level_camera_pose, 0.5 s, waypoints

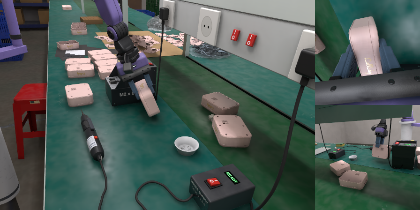R -31 333 708, 36 93 9, -90 37 -22, 42. Camera 441, 2 47 88, 100 -4 0
R492583427536593509410537478042

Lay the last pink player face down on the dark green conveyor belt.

R492579427537592509410538478038
